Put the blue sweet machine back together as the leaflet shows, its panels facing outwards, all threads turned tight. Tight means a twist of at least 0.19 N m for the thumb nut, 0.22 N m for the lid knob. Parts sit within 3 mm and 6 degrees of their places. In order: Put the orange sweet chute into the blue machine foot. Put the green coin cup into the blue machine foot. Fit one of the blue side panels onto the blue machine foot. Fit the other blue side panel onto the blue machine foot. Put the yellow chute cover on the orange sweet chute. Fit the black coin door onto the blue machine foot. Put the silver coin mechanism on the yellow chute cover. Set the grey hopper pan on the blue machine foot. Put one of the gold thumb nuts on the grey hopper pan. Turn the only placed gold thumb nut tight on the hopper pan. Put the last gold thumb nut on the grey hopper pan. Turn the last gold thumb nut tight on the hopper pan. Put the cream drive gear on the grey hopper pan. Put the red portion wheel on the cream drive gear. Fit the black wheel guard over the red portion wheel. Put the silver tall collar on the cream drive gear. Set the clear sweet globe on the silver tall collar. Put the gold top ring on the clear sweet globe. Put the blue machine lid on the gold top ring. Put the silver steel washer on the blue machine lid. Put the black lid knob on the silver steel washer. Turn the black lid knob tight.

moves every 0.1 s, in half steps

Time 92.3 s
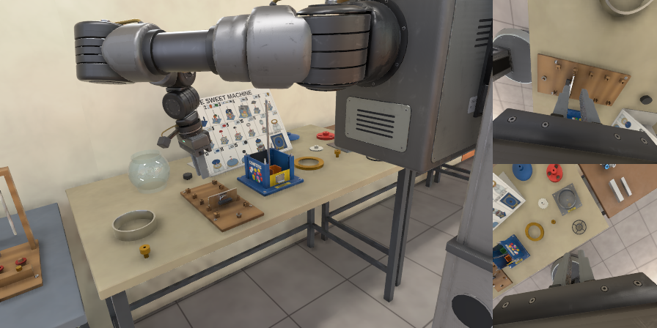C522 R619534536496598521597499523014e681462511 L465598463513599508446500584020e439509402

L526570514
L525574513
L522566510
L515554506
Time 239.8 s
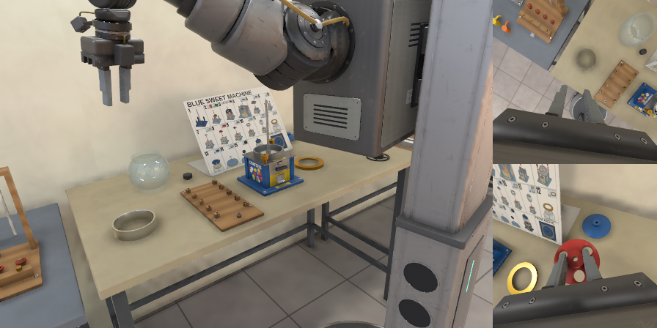C522 R567588595436574520529499596029e661512552 L429534424480598508559505580030e439460358

R440446397500454500500e491478504
R440448397498454499500
R440446397498454499500
R441444398498456499500
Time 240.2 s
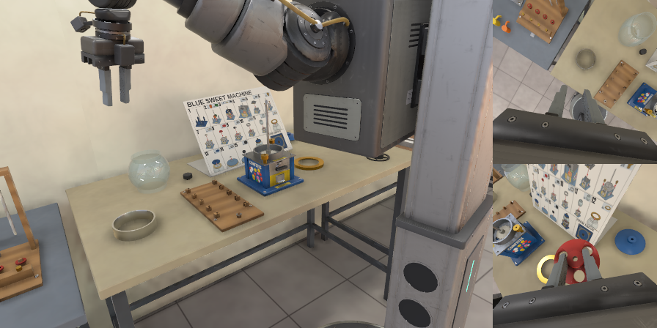C522 R555577575433574500499499600029e659508553 L429534424480598508559505580030e439460358

R445444400500460500500
R445442400499460502500
R445444400499462502500
R445444400500464500500e447466522
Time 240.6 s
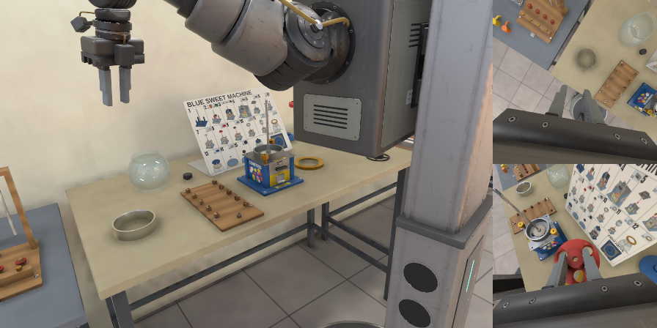C522 R545565556435574482473499596029e652504557 L429534424480598508559505580030e439460358

R445444400500466500500e437460520
R445444400498470499500e437458520
R446446403498474499500e431460518
R445448404500476500500e428458516
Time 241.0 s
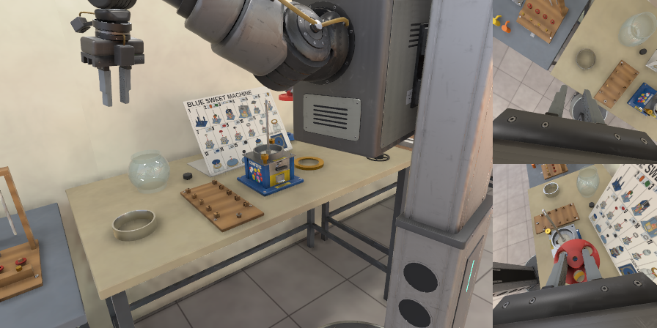C522 R534554537441575470454499589029e639496561 L429534424480598508559505580030e439460358

R448450411499480502500e425460509
R458460427499484502500e440466506
R469470447
R482484470500494500500
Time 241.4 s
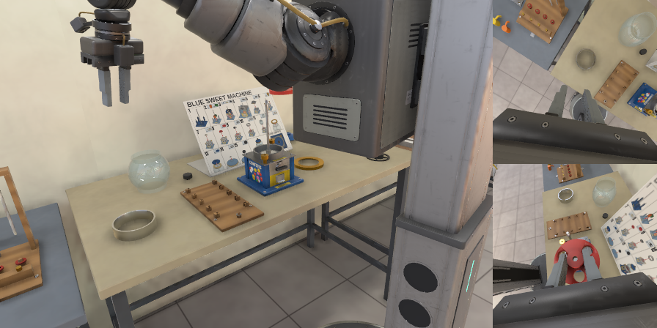C522 R526547523443574465446499584029e627489563 L429534424481598508559505580030e439460358

R493492487
hold
hold
R500502500
hold
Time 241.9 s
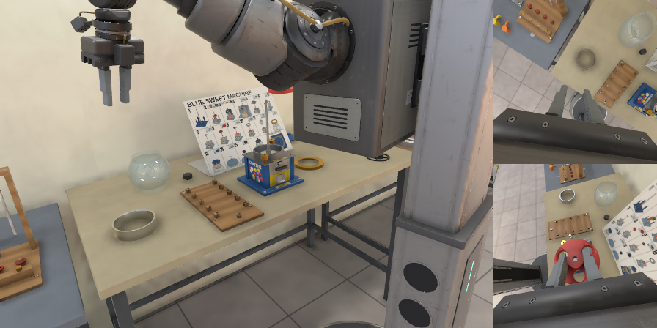C522 R525546523444574464445499584029e625488563 L429534424480598508559505580030e439460358

hold
R486504488
R472504476
R461506467
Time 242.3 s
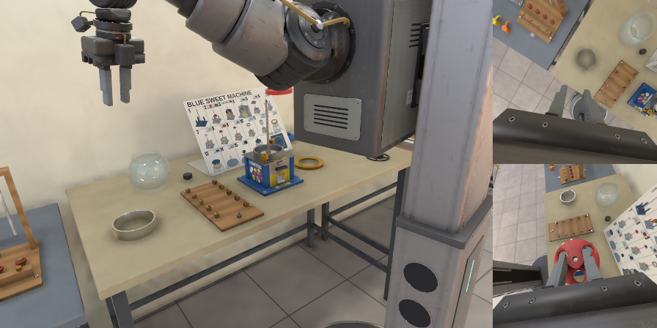C522 R522546520444574464445499584029e622488563 L429534424480598508559505580030e439460358

R459506467
R459506467
R461506467
R469510474
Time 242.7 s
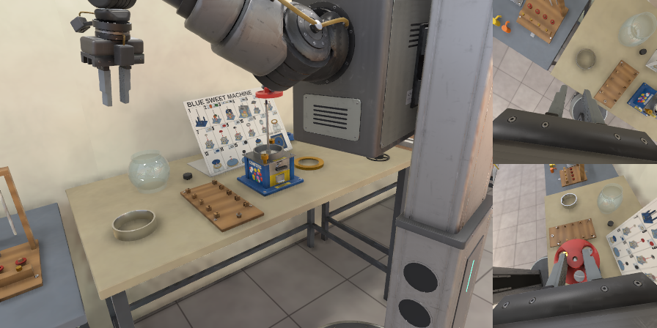C522 R514547513444575464445499584029e611487563 L429534424480598508559505580030e439460358

R480516482
R491524491e484506500
R497528496
R500524500
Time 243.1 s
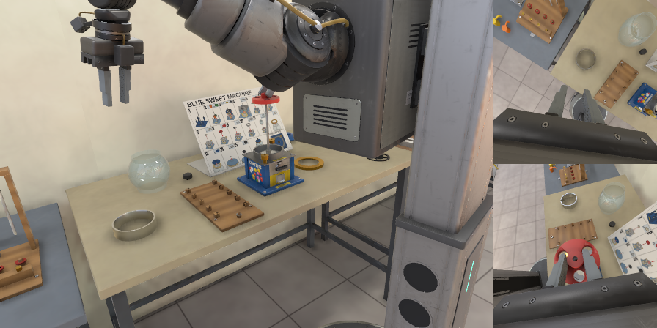C522 R512552512444574464445499584029e606488564 L429534424481598508559505580030e439460358

R502518501
R500516500
R500516500
hold
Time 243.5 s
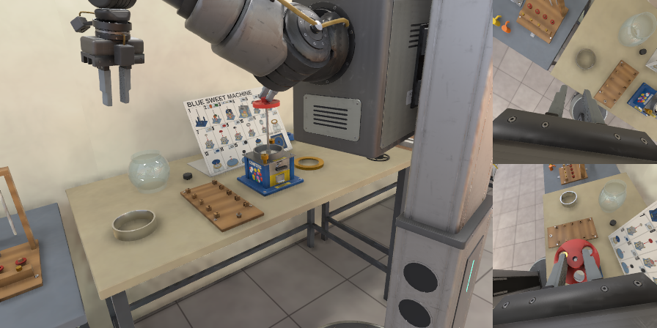C522 R512555512444574464445499584029e605490564 L429534424480598508559505580030e439460358

hold
hold
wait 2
R502506496504500505500
R503510495508500507500
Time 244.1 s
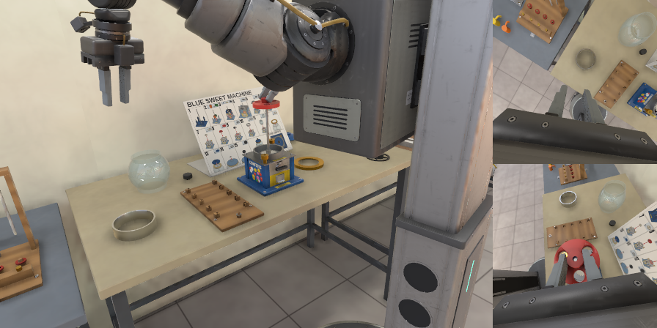C522 R512555511443574465445497584029e606491564 L429534424481598508559505580030e439460358

R505514496509500505500
R502514496504500502500
R501514498498500499500
R501514498495500497500
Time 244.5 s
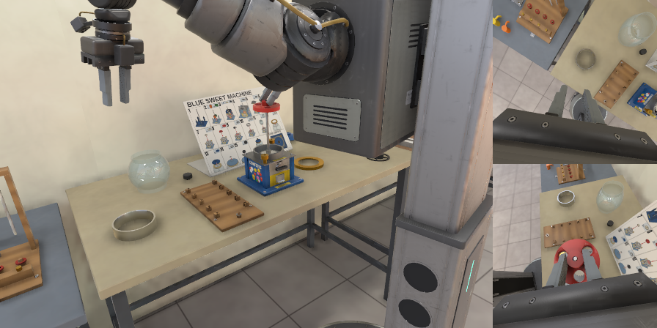C522 R512557512442574467446495584029e605492564 L429534424481598508559505580030e439460358

hold
hold
hold
R501524498
R501548498498500499500
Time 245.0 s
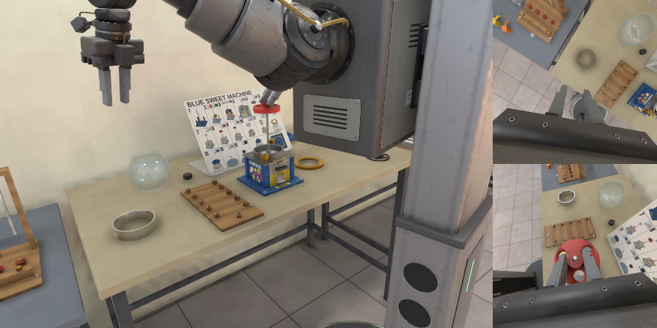C522 R512559512442574466446496584029e605494565 L429534424480598508559505580030e439460358

R500568500
R500574500e488542505
R500576500498500499500e487548502
R500572500498500499500e490550501
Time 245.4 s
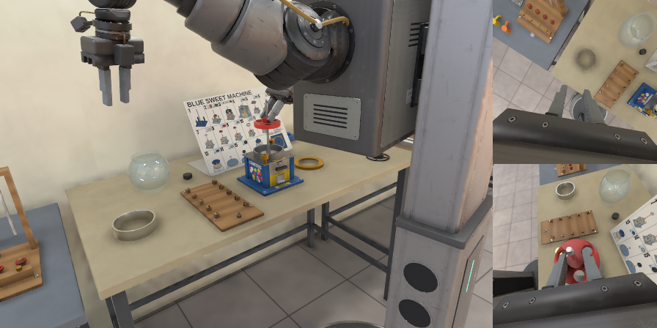C522 R512573512443574465446497584029e603502566 L429534424480598508559505580030e439460358

R500574500e490556501
R500570500498500499500e493546501
R500568500
R500560500
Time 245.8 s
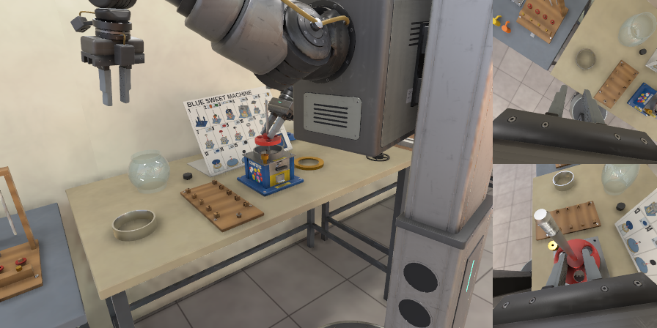C522 R512587512443574464446499584029e601512566 L429534424480598508559505580030e439460358

R500540500
R500526500
R500518500
R500516500
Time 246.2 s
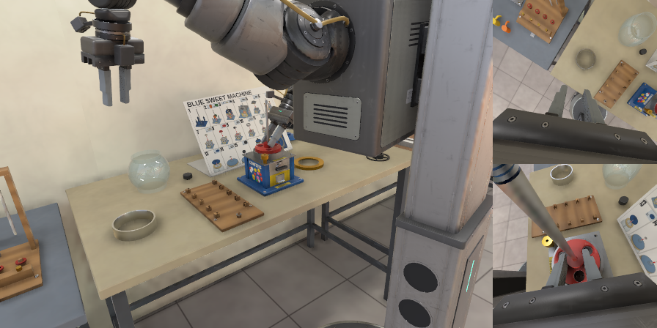C522 R512593512443574464446499584029e601517566 L429534424481598508559505580030e439460358

R500516500
R500516500
R500512500
hold
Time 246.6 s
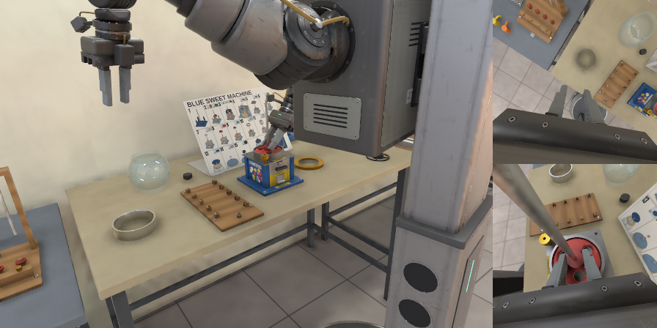C522 R512595512443574464446499584029e601519565 L429534424480598508559505580030e439460358

hold
R500504500500500500510
hold
hold
hold
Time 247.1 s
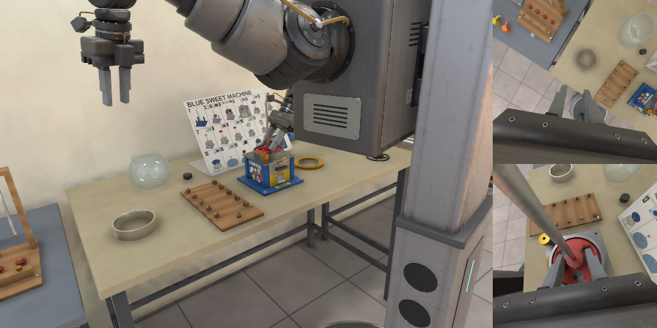C522 R512595512443574464446499584039e601519565 L429534424480598508559505580030e439460358

hold
hold
R512482507500500500519
R525462516
R537444524500500500500
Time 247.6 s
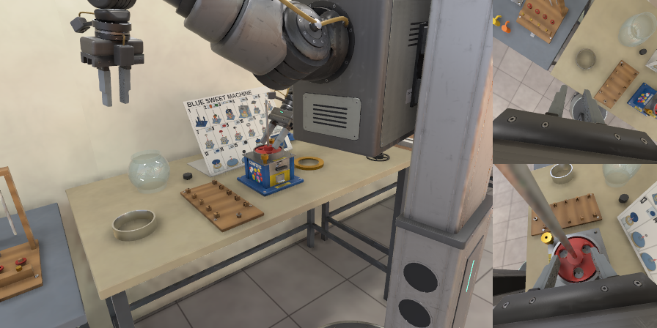C522 R514592513443574464446499584058e604517566 L429534424481598508559505580030e439460358

R545444526
R552452526
R560464528
R574480531e589478491
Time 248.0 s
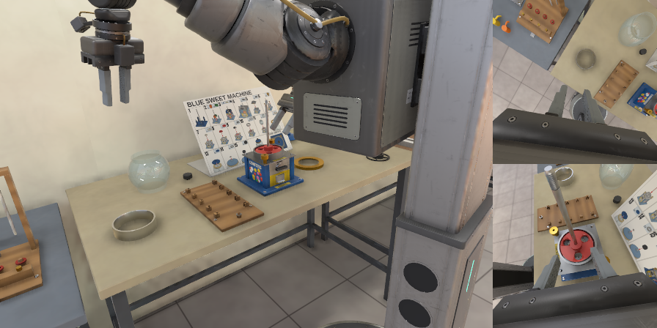C522 R524582518443574464446499584058e617510566 L429534424481598508559505580030e439460358

R590492535500502500500
R604508535
R613518536498502499500
R618526534498502499500
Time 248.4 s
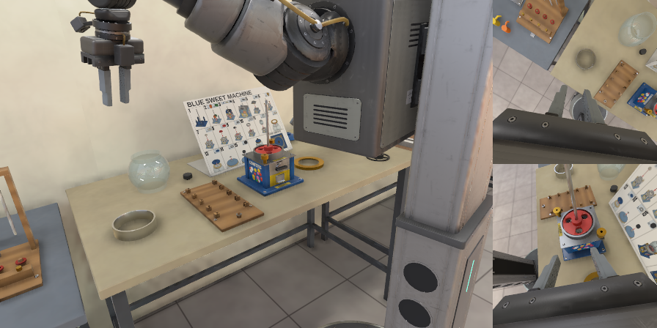C522 R543582525443574465447499585058e640510562 L429534424481598508559505580030e439460358

R616530533500504500500
R614532532501506498500
R612534533501508498500
R613536536498510499500
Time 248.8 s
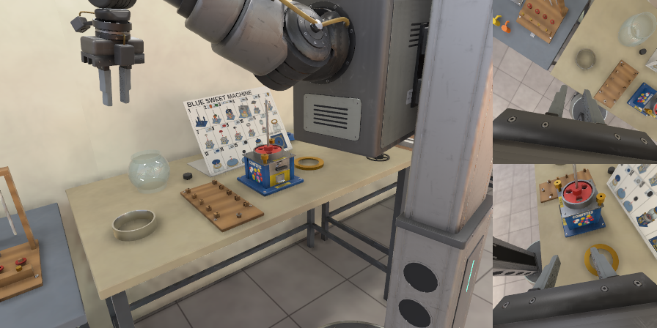C522 R566588531442574467450499587058e664513550 L429534424481598508559505580030e439460358

R613538536500512500500
R613538536500514500500
R612538537501516498500e573506424
R611536539499518497500e566508420
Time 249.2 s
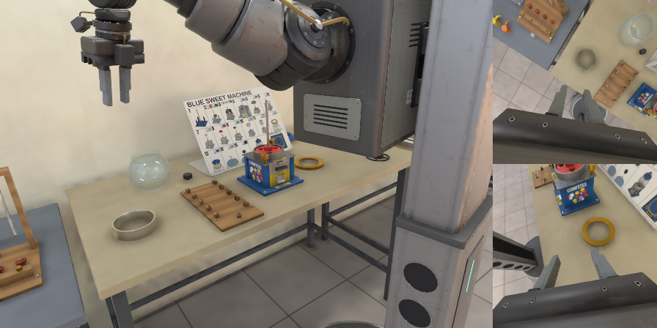C522 R588595538439574473458499591058e682514534 L429534424481598508559505580030e439460358

R611534539500522500500e561508424
R613534538500526500500e555500423
R616534538500530500500e549498426
R611528539500534500500e541496431
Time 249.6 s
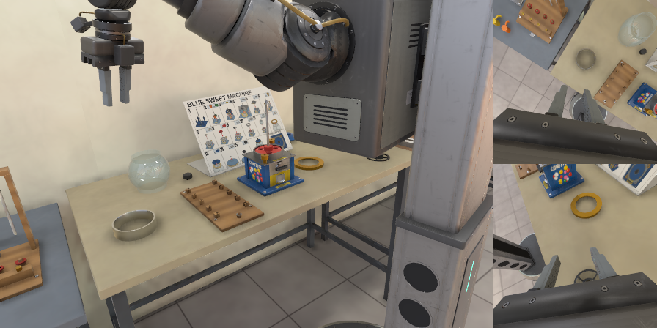C522 R611601546435574483474500597058e693515519 L429534424481598508559505580030e439460358

R606526539500534500500e533500434
R587522533499530497500
R562516524501524498500
R535510515501514498500
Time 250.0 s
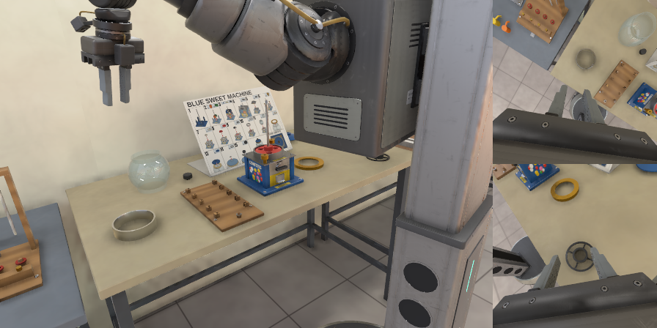C522 R628605552433574496495500600058e698515509 L429534424480598508559505580030e439460358

R517506507500506500500
hold
hold
hold
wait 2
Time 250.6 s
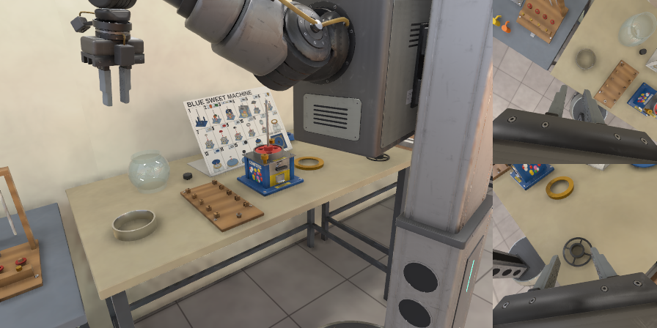C522 R630606553433574498497500600058e698514508 L429534424480598508559505580030e439460358

R488522501
R478542499
R468558501500502500500e482524533
R466562500e476520544
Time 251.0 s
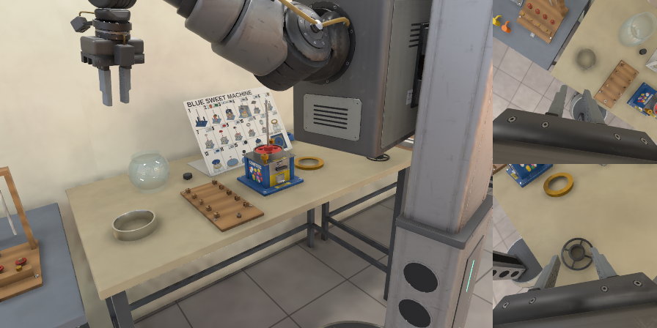C522 R627612553433574498498500600058e696517512 L429534424480598508559505580030e439460358

R472556501e471506555
R480544498e469496554
R485536499e468494551
R485530499e466488550
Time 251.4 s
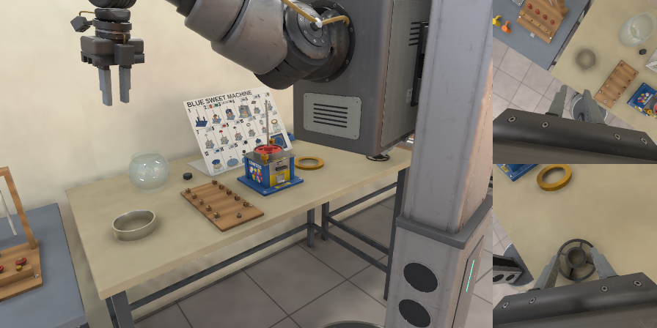C522 R622621553433574498498500600058e690517523 L429534424480598508559505580030e439459358

R491522500e474490540
hold
hold
hold
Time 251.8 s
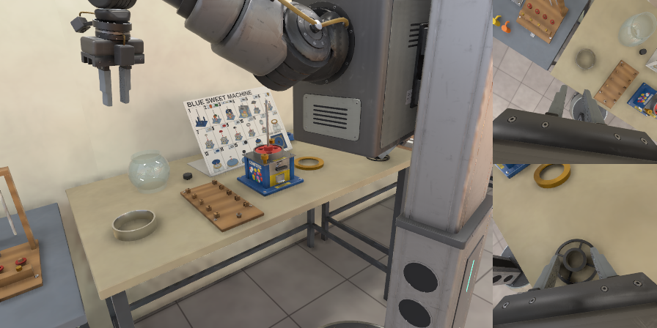C522 R621624553433574499498500600058e687516528 L429534424481598508559505580030e439460358

hold
R500502500500500500460
R500502500500500500460
R500502500500500500460
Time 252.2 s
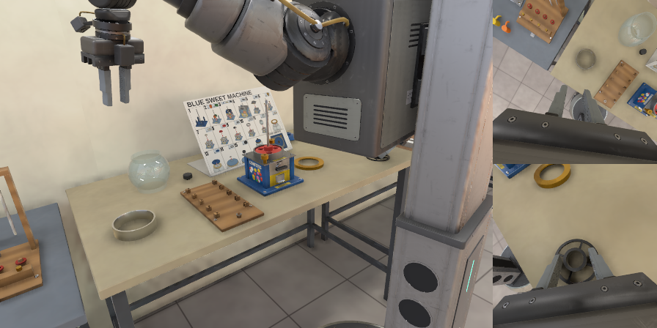C522 R621624553433574499498500600044e687516528 L429534424480598508559505580030e439460358

R499502497500500500460
R499502497500500500490
R500502500500500500490
R500502500500500500490
hold
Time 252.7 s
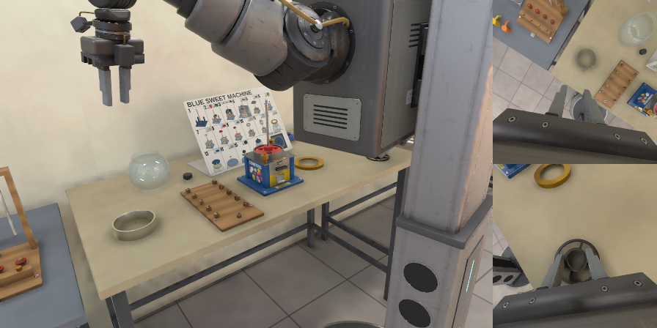C522 R621624553433574499498500600041e687516528 L429534424480598508559505580030e439460358

R500502500
hold
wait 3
R498482499500496500500
R493460496500492500500e517482482
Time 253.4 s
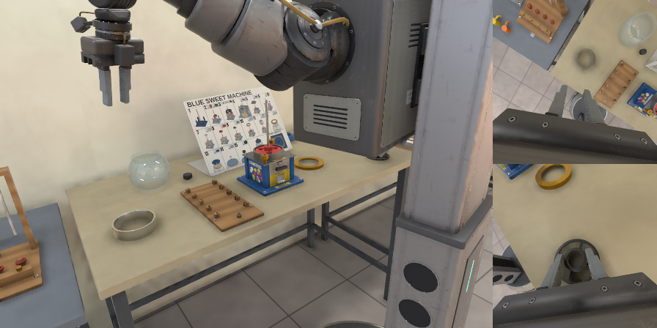C522 R620622553433574498497500600041e688516527 L429534424480598508559505580030e439460358

R485438490500484500500e518472480
R475426484500478500500e514468483
R460416481500474500500e511474483
R448416479500472500500e505486491
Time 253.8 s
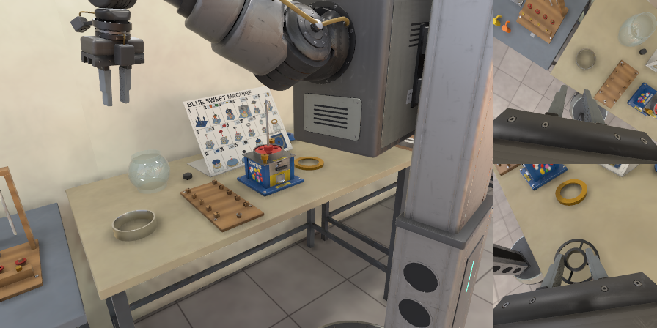C522 R615607550434575488482500598041e691510523 L429534424480598508559505580030e439460358

R435416474500472500500
R427418472500474500500
R420422468499476502500
R417426469497476501500
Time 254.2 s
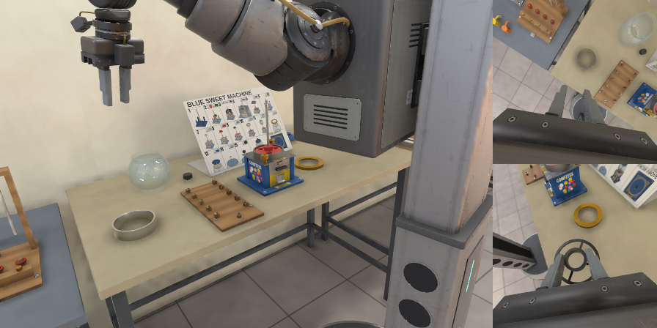C522 R600590544437574477465499594041e689509525 L429534424480598508559505580030e439460358

R414428470497478501500
R411430470500478500500
R410432469500480500500
R410434469500480500500
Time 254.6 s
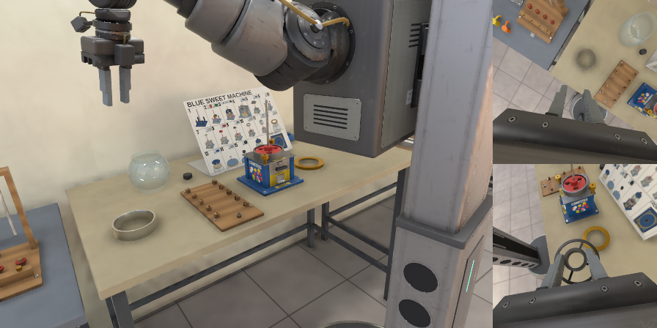C522 R583576538442575468452500588041e682510535 L429534424480598508559505580030e439460358

R410434469499482502500
R409436471499482502500
R409438471499482502500
R407440470500480500500e404484569
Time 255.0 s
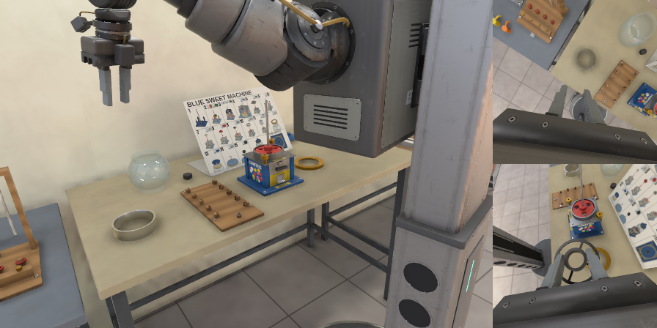C522 R565563533446574461442500581041e667511548 L429534424480598508559505580030e439460358

R406442468500480500500e394474561
R403442466500480500500
R404448464500480500500
R403450461499480502500
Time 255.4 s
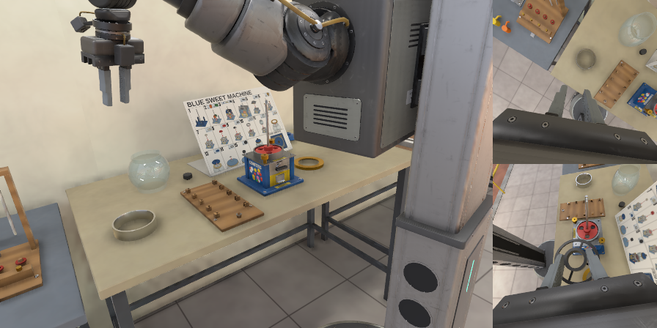C522 R546552526452575454431500572041e645505560 L429534424480598508559505580030e439460358

R404456459499478502500
R404462459499476502500
R408474460500476500500
R414488461500478500500
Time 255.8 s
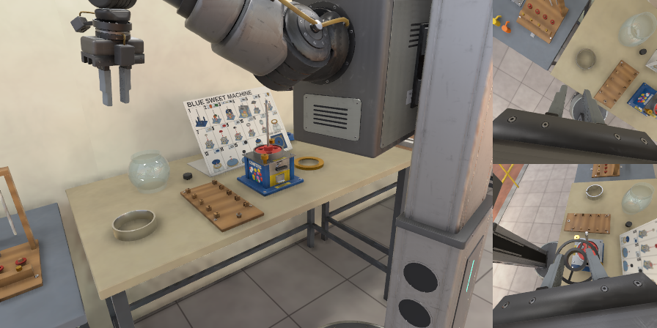C522 R527545518460574446420500560041e620501565 L429534424480598508559505580030e439460358

R425500462500480500500e399486502
R432510466499480502500e407488495
R445516475501482503500e424494493
R458518482502484501500
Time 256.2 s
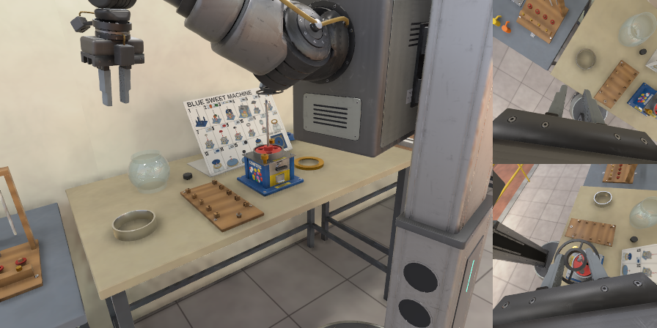C522 R514547512467574441413500549041e601498565 L429534424480598508559505580030e439460358

R476514489
R489508494500496500500
R498504499
hold
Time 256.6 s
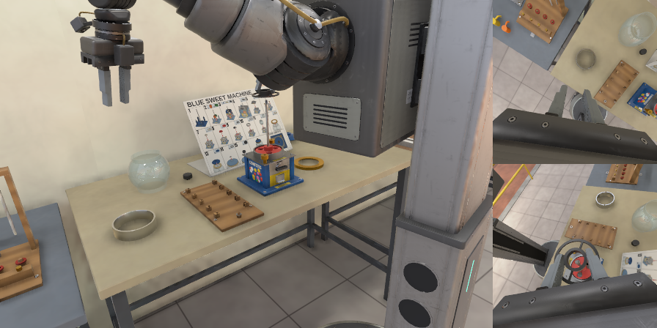C522 R512548511469574441411500546041e596499565 L429534424480598508559505580030e439460358

hold
hold
hold
R501518503491500504500
